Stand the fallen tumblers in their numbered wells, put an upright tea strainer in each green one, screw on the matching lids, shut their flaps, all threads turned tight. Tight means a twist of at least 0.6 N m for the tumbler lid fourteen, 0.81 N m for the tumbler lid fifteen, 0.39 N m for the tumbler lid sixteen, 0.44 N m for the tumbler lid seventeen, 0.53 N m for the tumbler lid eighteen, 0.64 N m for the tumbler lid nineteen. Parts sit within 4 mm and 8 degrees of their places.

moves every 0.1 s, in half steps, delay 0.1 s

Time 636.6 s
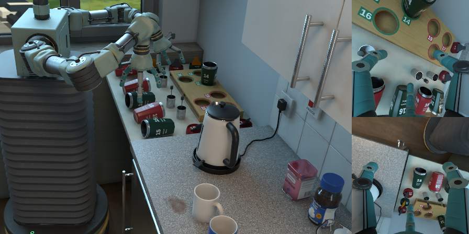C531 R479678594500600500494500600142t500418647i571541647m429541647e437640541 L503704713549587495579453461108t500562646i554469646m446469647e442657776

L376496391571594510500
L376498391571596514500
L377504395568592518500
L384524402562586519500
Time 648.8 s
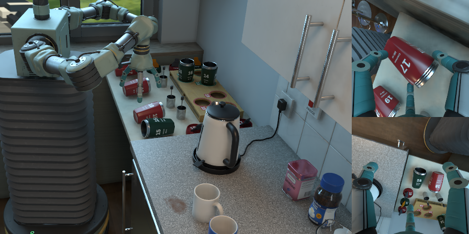C531 R479678594500600500494500600142t500418647i571541647m429541647e437640541 L452730770458590489520522596101t500558646i551471646m449470647e411665800

L492510497i495503500m504503500
Lt500499500i495503500m504503500
Lt500497500i495503500m504503500
Lt500500501i498501500m501501500
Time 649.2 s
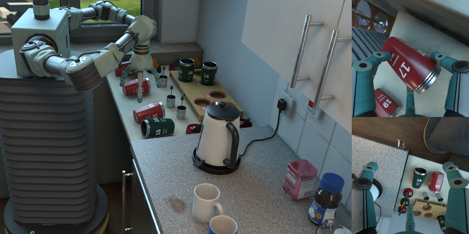C531 R479678594500600500494500600142t500418647i571541647m429541647e437640541 L451732770458590488520522596093t500557646i546474646m452473647e410666800

Lt500488500i484509499m516509499
Lt500476497i470517493m530518493
Lt500467494i461522487m540523488
L498490500t500469494m538523487
L498480500m537525487
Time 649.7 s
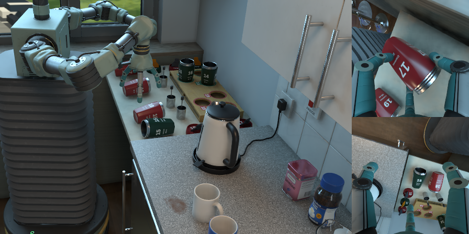C531 R479678594500600500494500600142t500418647i571541647m429541647e437640541 L451731770456589488519522596084t500552646i540477646m457471647e411666800

L498460502i467519489m535527487
L502438502i471516490m535529486
L510418501501500494500t500470494i478512493m535530486
L523408497499502494500i487506497m534532486
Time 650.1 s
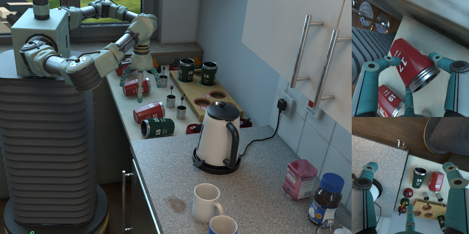C531 R479678594500600500494500600142t500418647i571541647m429541647e437640541 L451722770457590488520522596070t500552646i524487643m459470646e410662800

L545402493497504488500t500469494i493503499m532534486
L565398491494510479500t500469493m531536485
L586394492494514467500t500470494m529537486
L598394491493518457500t500471494i493502498m527537487
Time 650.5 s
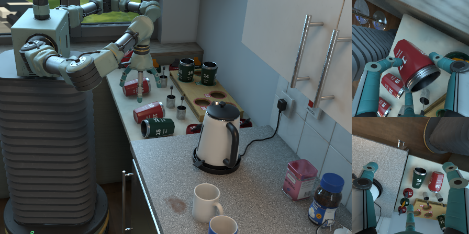C531 R479678594500600500494500600142t500418647i571541647m429541647e437640541 L462704769468594488527522594070t500552646i524486644m459471646e414653798

L604394490492522451500
L606396488494524447500i495501499m527538486
L608402488496524445500i497500500m527538486
L612412487498524445500
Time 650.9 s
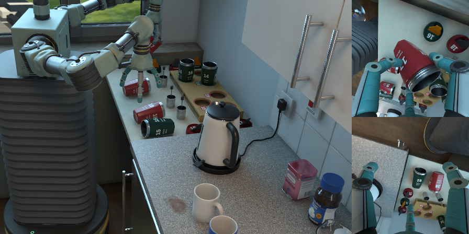C531 R479678594500600500494500600142t500418647i571541647m429541647e437640541 L483686767496599486546514588071t500553646i523486644m457472647e419647795

L617430483500524446500t499471494i499499500m527539485
L623450482502524446500t499471494i500499500
L632472477504522444500
L638488476504522446500i501499501
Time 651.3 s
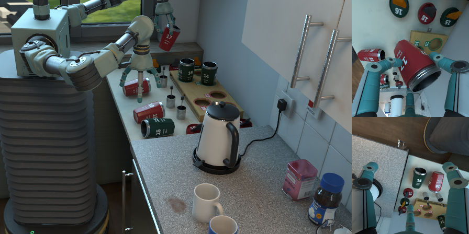C531 R479678594500600500494500600142t500418647i571541647m429541647e437640541 L506676764527595485560496580072t500554646i523485644m456474647e426646790

L638504470506520450500
L631516465507516457500t499470495i502500501m528537486
L605530460506510466500
L577536461503506476500
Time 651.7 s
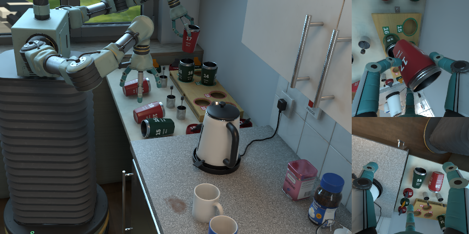C531 R479678594500600500494500600142t500418647i571541647m429541647e437640541 L531678758550585484565476572073t500554646i525485645m456474647e436652782

L541528473t499470494i502500500m529536486
L516512486501502494500
hold
hold
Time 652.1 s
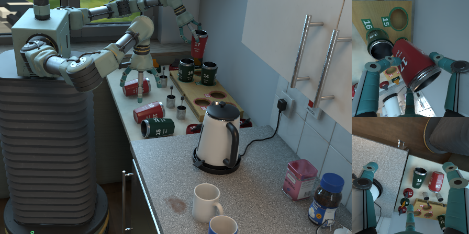C531 R479678594500600500494500600142t500418647i571541647m429541647e437640541 L537682755554583484565472571074t500554646i526485645m457473647e439655780

hold
Li481511490m532530487
hold
Lt499470494i496502498m530535486 B501501496
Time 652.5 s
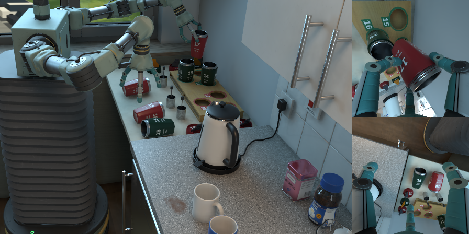C531 R479678594500600500494500600142t500418647i571541647m429541647e437640541 L537682755554583484565472571070t500553646i522487642m457473647e439655780

Lt499469494i500500501m532536485 B503503486
Lt499470494m530535486 B506506470
L498498500 B509508455
B511511442
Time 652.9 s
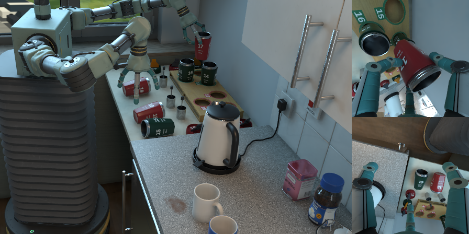C531 R475677588500600500502500600142t500418647i571541647m429541647e430640538 L545682743552583479570472566071t500553646i523487643m457473647e450655776

B513512433
B514513427
B515513426
B514513429
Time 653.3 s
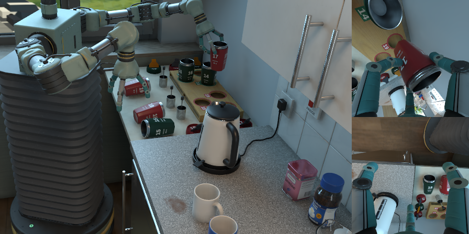C531 R464678572500600500522500597142t500418647i571541647m429541647e409640533 L564683711547583469582472550071t500553646i523487643m457473647e477655762

B513512435
B510510445
B508508458
B505505474
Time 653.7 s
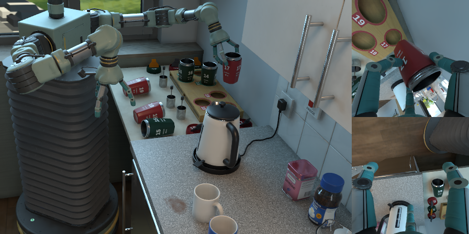C531 R452678562500600500538500593142t500418647i571541647m429541647e391640532 L573683682541583462589472536071t500553646i523487643m457473647e496655747

hold
hold
hold
hold
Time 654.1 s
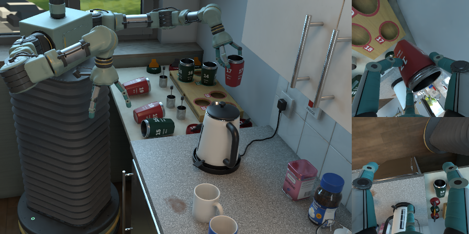C531 R450677561500600500540500592142t500418647i571541647m429541647e390640532 L574682679541583461590472535071t500553646i523487643m457473647e498655745

hold
L498502502
L495520509
L492544515
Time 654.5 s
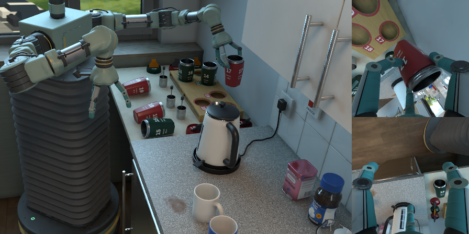C531 R451678561500600500540500592142t500418647i571541647m429541647e390640532 L574683679541583461590472535071t500553646i523487643m457473647e497656745

L492574515502498502500
L495592509
L497592506504498504500
L498578504
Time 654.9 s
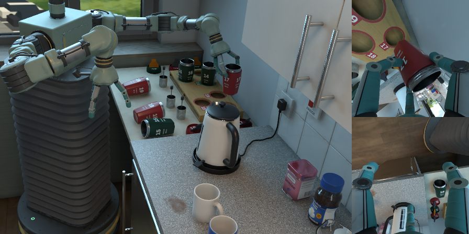C531 R450678561500600500540500592142t500418647i571541647m429541647e390640532 L573699681540584463590473535071t500553646i523487643m457473647e496664748

L496552502
L496534502502500500500
hold
L496504502
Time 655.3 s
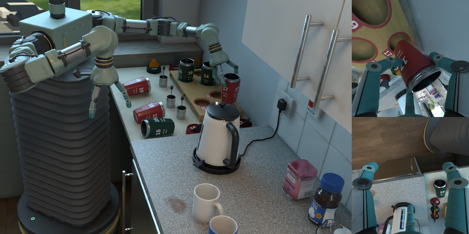C531 R451678561500600500539500592142t500418647i571541647m429541647e390640532 L573707682539585464590474535071t500553646i523487643m457473647e496668748

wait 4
L496494502
hold
hold
hold
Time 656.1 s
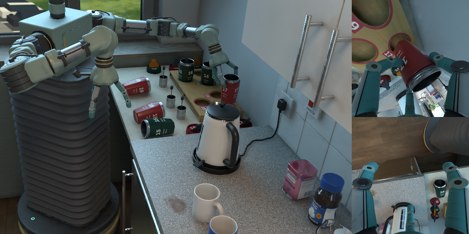C531 R451678561500600500540500592142t500418647i571541647m429541647e390640532 L573707682539585464590473535071t500553646i523487643m457473647e496668748

L498510502t499470494i500500501m529535486
L498526502498500500500
L496544502
L496550502
L498544502
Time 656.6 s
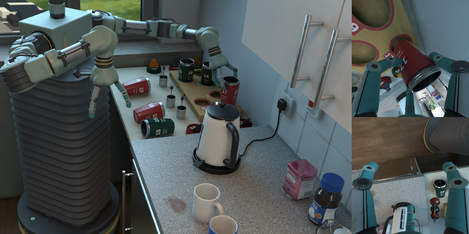C531 R451678561500600500540500592142t500418647i571541647m429541647e390640532 L573713682539585464590474535072t500553646i524486644m457473647e495672748

L498534502500500498500t499477497m527526491
L498520500t500492500m509509499
L496512500t500501500i501500500m499500500
Lt500502500i502499500m497500500
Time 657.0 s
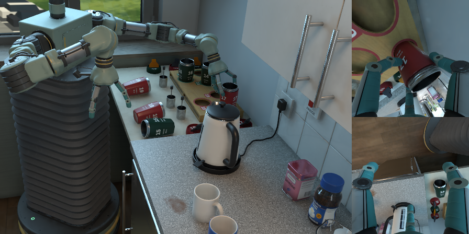C531 R451678561500600500540500592142t500418647i571541647m429541647e390640532 L573719682539585464590473535073t500554646i524486645m458471647e495675748

Lt500503500i503498500m496500500
Lt500504500i504497500m496499500
Lt500511500i518489502m489496500
Lt500510500i524486502m491497500
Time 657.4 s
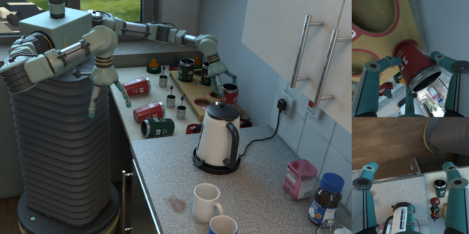C531 R450678561500600500540500592142t500418647i571541647m429541647e390640532 L573720682539584464590473535081t500559646i528484645m453470647e495675748

Lt500506500i521488501m496500500
Lt500498500i512493500m501502500
L496494504t500494501
L491486505t500494500
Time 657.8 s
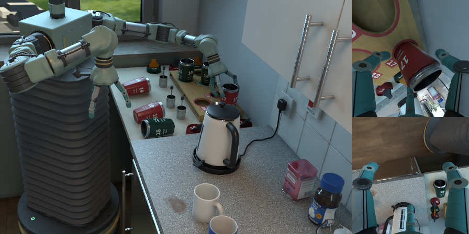C531 R450678561500600500540500592142t500418647i571541647m429541647e390640532 L573720682539584464590473535107t500565646i550471647m447469647e495675748

L486472513t500499500i503498500m499499500
L478454520
L467440528
L452436533500500502500
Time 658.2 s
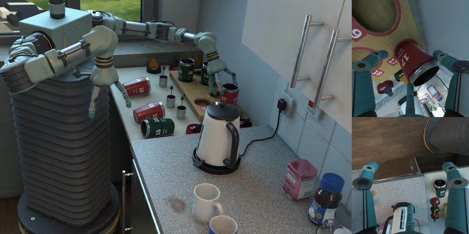C531 R451678561500600500539500592142t500418647i571541647m429541647e390640532 L570714684540584464590473535107t500562647i553469647m447469647e494672753

L435446537499496506500
L415462539496490514500
L396482542495482526500
L378498546495472540500
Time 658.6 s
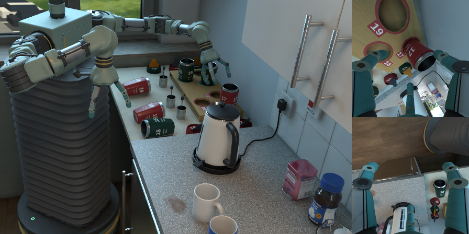C531 R450678561500600500540500592142t500418647i571541647m429541647e390640532 L558706691537586464589478539108t500562647i554469647m447469647e488668765

L366510547496462550500
L358516548497456558500
L356518548499452560500
L358516548503450561500
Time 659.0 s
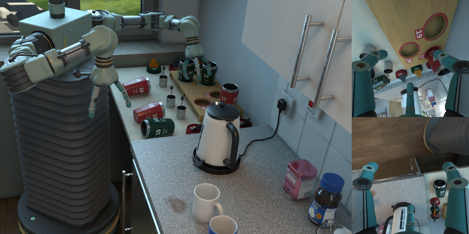C531 R450678561500600500540500592142t500418647i571541647m429541647e390640532 L534708699518593469580505559108t500562647i554469647m447469647e482667775

L358518548507450559500
L358518548511450560500
L356518548513450558500
L356518548517448558500
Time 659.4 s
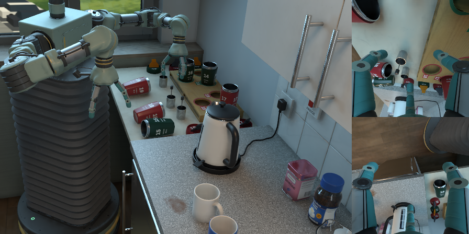C531 R450678561500600500540500592142t500418647i571541647m429541647e390640532 L508712708492596474552526581108t500562647i554469647m447469647e474666783

L362518547520450555500
L374516542520456551500
L395514534519464540500
L425510524515476530500
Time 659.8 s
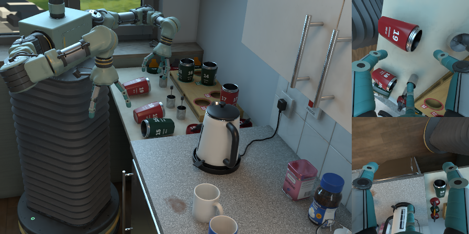C531 R450678561500600500540500592142t500418647i571541647m429541647e390640532 L484715717469593480517526595108t500562647i554469647m447469647e467666790

L452506515510486517500
L477500505505494509500
hold
L498498500
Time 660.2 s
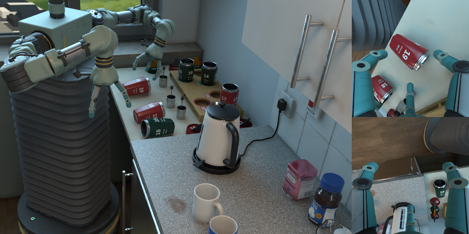C531 R451678561500600500540500592142t500418647i571541647m429541647e390640532 L476716719461590482506522597108t500562647i554469647m447469647e465665791

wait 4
L498498500
hold
hold
L492510497
L487526494
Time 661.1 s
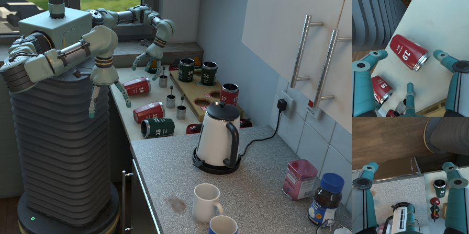C531 R451678561500600500540500592142t500418647i571541647m429541647e390640532 L476716719460590482506522597108t500562647i554469647m447469647e465666791

L479546492500502500500
L473556489
L473554489
L477544491t500495500i497502500m503502500
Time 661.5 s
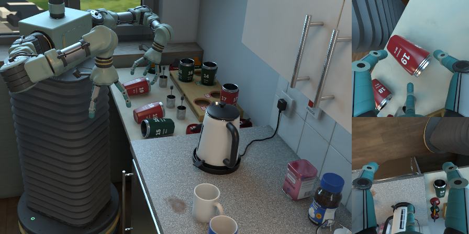C531 R451678561500600500540500592142t500418647i571541647m429541647e390640532 L472725717460590483507522597108t500562647i554469647m447469647e465669791

L483532494t500494500i496502500
L486522496i496502500m504502500
L488514497i496502500m504502500
L492510497i496502500m504503500
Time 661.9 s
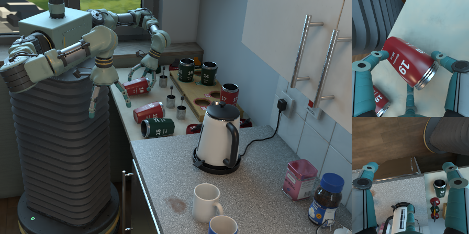C531 R451678561500600500540500592142t500418647i571541647m429541647e390640532 L470731716460590483507522597099t500557646i550471647m450471647e465670791

Lt500499500i496503500m504503500
Lt500497500i496503500m504503500
Li501500500m499500500
Lt500490500i486508499m514508499
Lt500478498i471517494m529517494
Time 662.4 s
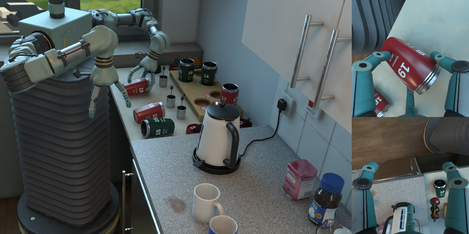C531 R451678561500600500540500592142t500418647i571541647m429541647e390640532 L469732716460590483507522597093t500555647i547473647m453472647e465671791

L498496500t500469494i459523487m540524487
L498488502t500469494
L498476502i463520488
L500454502i467519490m537527487
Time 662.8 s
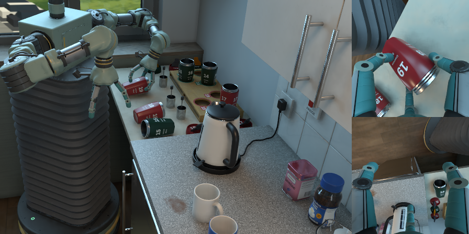C531 R450678561500600500540500592142t500418647i571541647m429541647e390640532 L469730716459589482506522597082t500551646i538478645m457470647e465670791

L506432501i471516491m536529486
L520416498501502494500i478511494m535531486
L537412496499504492500t500470494i487505497m533533485e522478484
L567412492500506482500i491503498m532535485e533474478
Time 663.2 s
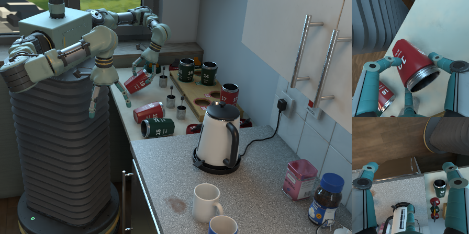C531 R451678561500600500539500592142t500418647i571541647m429541647e390640532 L472717716461591483508522597072t500551646i526485644m459470647e467667790

L596418489501510470500m531536485e542480469
L620428486501514458500i490503497m529537485e549482457
L635440485502518448500t500471494i491502498m528537486e547480457
L643456484505520442500t500472494i492501498m528538486
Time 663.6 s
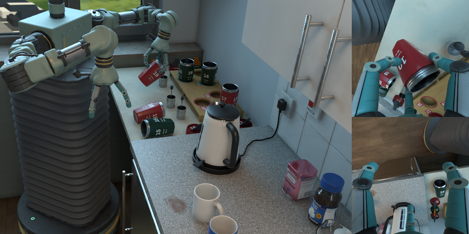C531 R451678561500600500540500592142t500418647i571541647m429541647e390640532 L493704714481597485520518596072t500552646i525485644m458471647e474663784

L647470485507522440500
L651482483511522439500i495500499m528538486
L653492483513522439500
L655496484515522439500i497498500m528538485
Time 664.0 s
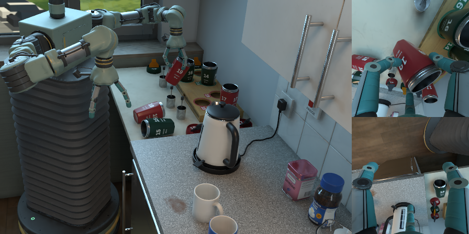C531 R451678561500600500539500592142t500418647i571541647m429541647e390640532 L521701711516598491537503593072t500552646i524485644m456473647e481660777

L655500484515522439500t499471494i499498500m528538485
L653502483515520443500
L649510483514516451500t499471494i500499500
L628526487512512463500t499471494i501499501
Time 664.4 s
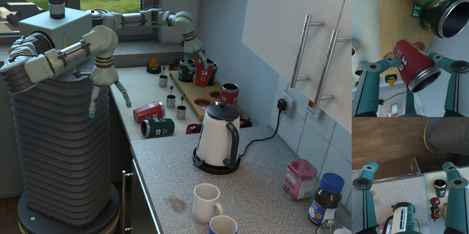C531 R451678561500600500540500592142t500418647i571541647m429541647e390640532 L550701708547588495545481587073t500553646i524484644m456473647e486663769

L600542489509508475500
L557536494506504485500
Lt499471494i501501500m529536485
L502502500
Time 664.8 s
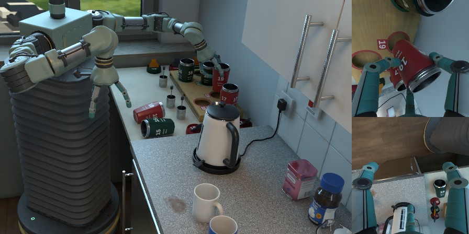C531 R451678561500600500539500592142t500418647i571541647m429541647e390640532 L564707706556583498545472585074t500553646i525483645m456473647e489667764

Lt499471494i502501500
hold
L498500500
L496512502500502500500
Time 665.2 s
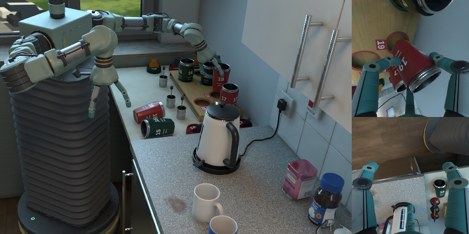C531 R450677561500600500540500592142t500418647i571541647m429541647e390640532 L564707707556583498545472584074t500553646i527484645m456473647e489667764

L494526501
L492542503502502500500
L494550501
L496546502
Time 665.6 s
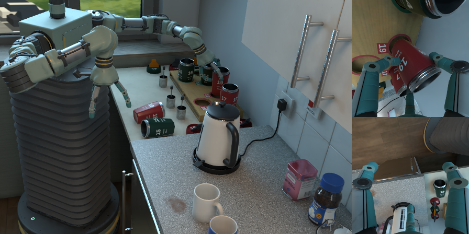C531 R451678561500600500540500592142t500418647i571541647m429541647e390640532 L563714707556583498546471584074t500553646i527484645m456473647e488671765

L498536500t499478497m527527491
L498522500t500492500m509509499
L496512500t500501500i501500500m499500500
Lt500502500i502499500m497501500
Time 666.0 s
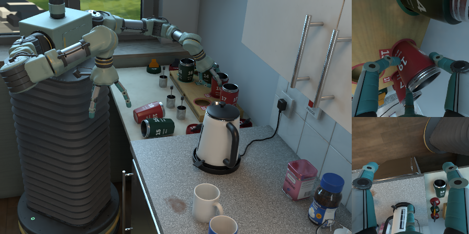C531 R451678561500600500540500592142t500418647i571541647m429541647e390640532 L563720707556583498546471584076t500554646i528484645m457471647e488673765

L496500502t500503500i503498500m496500500
Lt500504500i504497500m496499500
Lt500511500i518489501m489496500
Lt500510500i521488502m491497500
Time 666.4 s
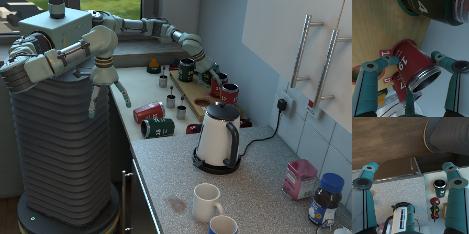C531 R451678561500600500540500592142t500418647i571541647m429541647e390640532 L563720707556583498546471584089t500560646i534480645m451470647e487674765

Lt500505500i518490501m496499500
Lt500498500m501501500
L496494502t500495500i504498500
L490488501
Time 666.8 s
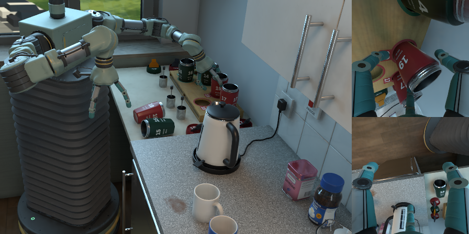C531 R451678561500600500540500592142t500418647i571541647m429541647e390640532 L563720707556583498546471584107t500563646i551470647m447469647e487674765

L482474502t500499500i503499500m499500500e499482506
L470456501i502499500
L458440499
L445436488502502500500
